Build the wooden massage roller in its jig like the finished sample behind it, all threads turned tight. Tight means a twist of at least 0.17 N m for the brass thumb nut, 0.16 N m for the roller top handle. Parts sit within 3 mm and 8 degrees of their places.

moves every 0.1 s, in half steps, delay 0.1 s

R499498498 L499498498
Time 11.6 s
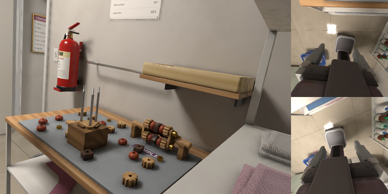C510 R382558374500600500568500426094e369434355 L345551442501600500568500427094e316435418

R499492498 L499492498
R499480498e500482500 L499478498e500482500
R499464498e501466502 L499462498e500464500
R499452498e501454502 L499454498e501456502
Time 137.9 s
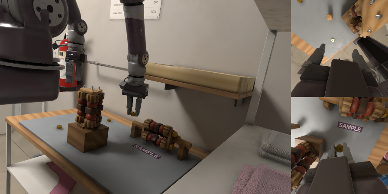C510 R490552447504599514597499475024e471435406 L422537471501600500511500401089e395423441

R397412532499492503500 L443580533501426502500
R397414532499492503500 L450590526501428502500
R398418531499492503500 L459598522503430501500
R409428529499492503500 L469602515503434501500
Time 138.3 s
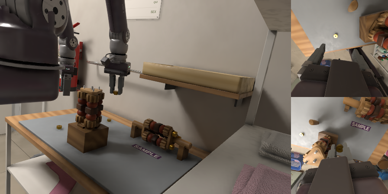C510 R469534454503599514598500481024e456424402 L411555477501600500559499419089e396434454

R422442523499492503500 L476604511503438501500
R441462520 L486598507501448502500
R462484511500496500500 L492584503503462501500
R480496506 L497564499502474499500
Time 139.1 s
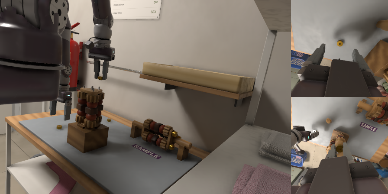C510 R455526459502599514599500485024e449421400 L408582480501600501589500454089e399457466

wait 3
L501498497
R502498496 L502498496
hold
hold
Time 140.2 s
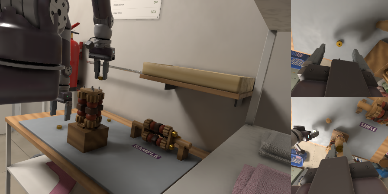C510 R456526459502599514599500485024e449421400 L408582480501600501588500453089e400457466

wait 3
R500504493 L501504497500500500460
R500512488 L501512497501500502460
R500522488 L499524498501500502464
R499530491 L499532498
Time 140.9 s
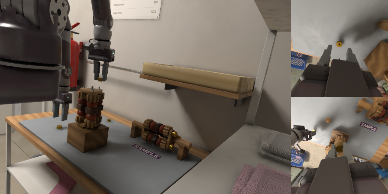C510 R456529458502599514599500485024e449422400 L408585480500600501588500453044e401460467

R498530494 L499534498
R499524496 L501534497
R501516497 L501530497
R501512497 L499526496
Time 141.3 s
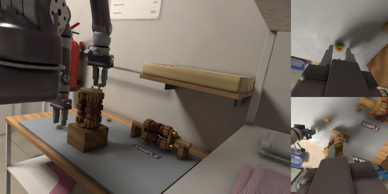C510 R455535457502599514599500485024e449424403 L408592480500600501589500453042e402467468

L501520497
L499514498
hold
hold
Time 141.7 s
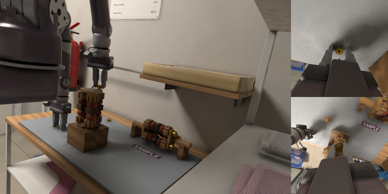C510 R455535457502599514599500485024e449425404 L408596480500600501588500453042e402470468

L502498499
hold
R501500497500504500500
R501500497500516500500
R501500497500528500500
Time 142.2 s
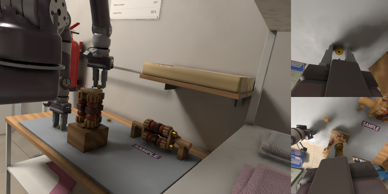C510 R455535457503599514598500481024e449425404 L408596480500600501589500453042e402470468

R501500497501534502500
R501500497501536502500
R501500497500536500500
R501500497500536500500
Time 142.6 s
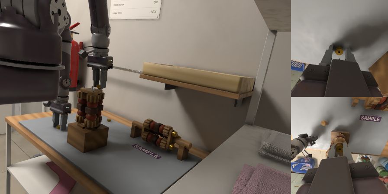C510 R456535457506599513590500457024e448425404 L408596480500600501589500453042e402470468

R501500497500536500500
R501500497500534500500
R501500497500522500500
hold
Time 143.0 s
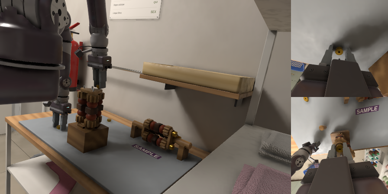C510 R456535457508599511578500438024e447425404 L408596480500600501589500453042e402470468

hold
R501500497500500500510
R501500497500500500507
hold
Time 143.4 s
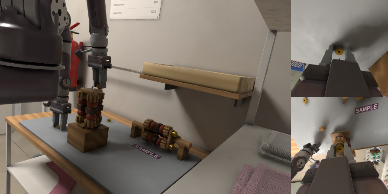C510 R456536457509599511578500437031e447425404 L408596480500600501589500453042e402470468

hold
R501498497498500501500
R498498494489500509500
R497500492480498518500
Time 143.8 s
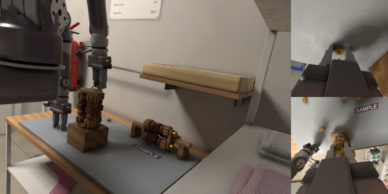C510 R456536457506600508578500437031e448426405 L408596480500600501589500453042e402470468

R497500495483494514500
R499500498492484505500
R499498496498464501500
R499498496500442500500
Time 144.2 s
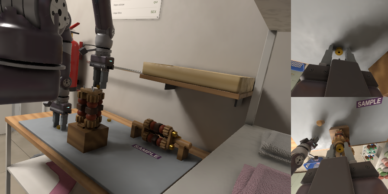C510 R455536456500600500585500448031e450428407 L408596480500600501589500453042e402470468

R499498496500418500500
R501500497500400500500
R501500497500390500500
R501498497500388500500
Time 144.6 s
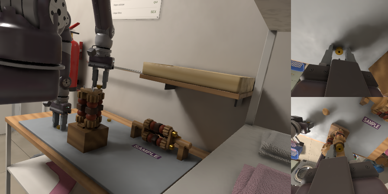C510 R455536456500600500599500512031e450428407 L408596480500600501589500453042e402470468

R499498498500388500500
R501498497500388500500
R501498497500390500500
R501498497500390500500
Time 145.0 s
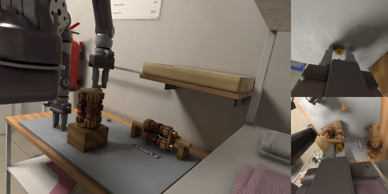C510 R455536456500600499560501580031e450428407 L408596480500600501589500453042e402470468

R501498497500388500500
R501498497500388500500
R499498498503388501500
R499498498503388501500
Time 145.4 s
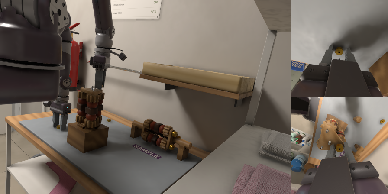C510 R455536456500600500484500599031e450428407 L408596480500600501589500453042e402470468

R501498497500388500500
R499498496500388500500
R499498496500388500500
R501498497500396500500
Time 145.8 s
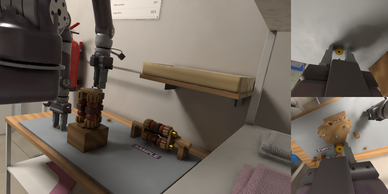C510 R455536456500600500418500557031e450428407 L408596480500600501589500453042e402470468

R501498497500434500500
R501500497500474500500
hold
hold
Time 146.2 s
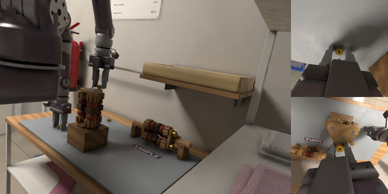C510 R455536456500600499405500530031e450428407 L408596480500600501589500453042e402470468

R501498497502508499489
R501498497502516499500
R501498497500536500500
R501498497500558500500
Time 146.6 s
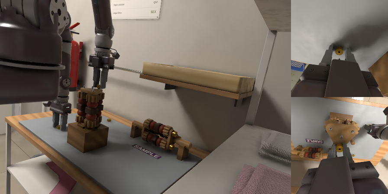C510 R455536456500600500409500542023e450428407 L408596480500600501589500453042e402470468

R501498497500586500496
R501498497500606500500
R501498497500618500500
R501498497500620500500
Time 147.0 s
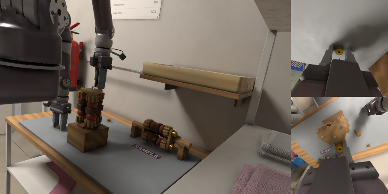C510 R455536456500600499459500591023e450428407 L408596480500600501589500453042e402470468

R501498497502620499500
R501498497502620499500
R501498497500620500500
R501498497501618502500
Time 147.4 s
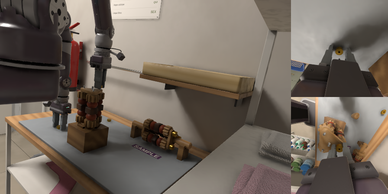C510 R455536456500600500542500591023e450428407 L408596480500600501589500453042e402470468

R501498497500620500500
R501498497500620500500
R501498497500618500500
R501498497500618500500
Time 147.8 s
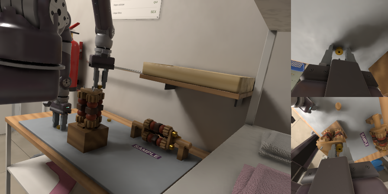C510 R455536456500600500596500528023e450429407 L408596480500600501589500453042e402470468

R501498497500620500500
R501498497502622499500
R501498497502620499500
R501498497500620500500
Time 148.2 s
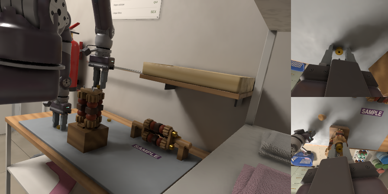C510 R455536456500600500583500445023e450429407 L408596480500600501589500453042e402470468

R501498497501618502500
R501498497500620500500
R501498497500620500500
R501498497502620499500
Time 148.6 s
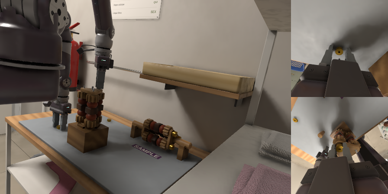C510 R455536456500600500512500401023e450429407 L408596480500600501589500453042e402470468

R501498497502620499500
R501498497500620500500
R501498497500618500500
R501498497502618499500
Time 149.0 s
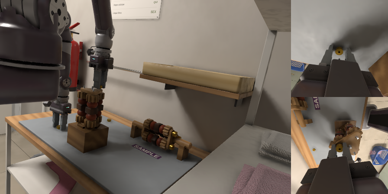C510 R455536456500600500433499426023e450429407 L408596480500600501589500453042e402470468

R501498497502620499500
R501498497500614500500
R501498497500572500500
R501498497500528500500
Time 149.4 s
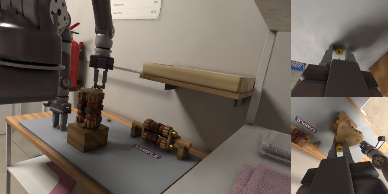C510 R455536456500600500401500489023e450429407 L408596480500600501589500453042e402470468

hold
hold
R501498497502494499510
R501498497502484499508
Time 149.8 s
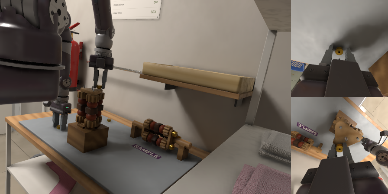C510 R455536456500600500400500490033e450429407 L408596480500600501589500453042e402470468

R499500496500464500500
R499500496500440500500
R501498497500412500500
R501498497500392500500
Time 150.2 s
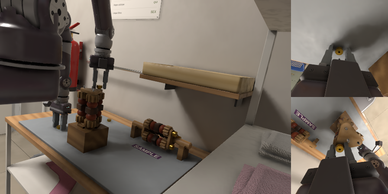C510 R455536456500600500413500451031e450429407 L408596480500600501589500453042e402470468

R501498497500382500500
R499498498500378500500
R499498498500378500500
R499498496500378500500
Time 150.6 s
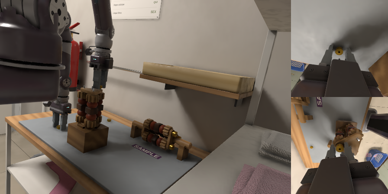C510 R455536456500600500480500402031e450429407 L408596480500600501589500453042e402470468

R501498497500378500500
R501498497500378500500
R501500497500378500500
R501498497500380500500
